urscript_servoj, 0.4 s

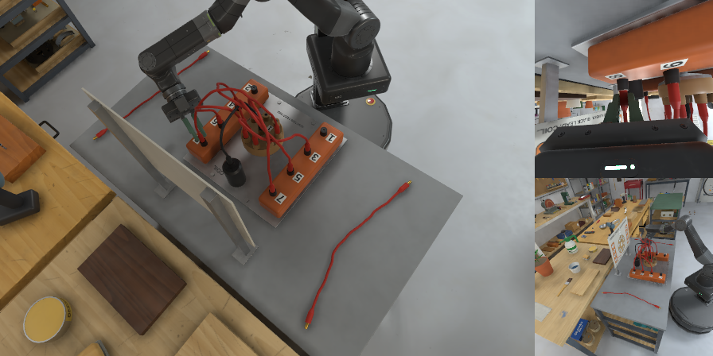R joints 75 53 50 59 89 76, 371 -558 102, 80 31 -51, -36 93 0, 14. Torso joints 342. Base. Camera 970 -369 981, -43 -2 -90, 17 98 -10
servoj([1.3082, 0.9192, 0.8809, 1.0217, 1.5453, 1.3190])
rq_move(223)
set_torso([0.342])
set_base([0.000, 0.000, 0.0000])

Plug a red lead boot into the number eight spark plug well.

servoj([1.3078, 0.9182, 0.8805, 1.0218, 1.5463, 1.3215])
rq_move(191)
set_base([0.000, 0.000, 0.0002])
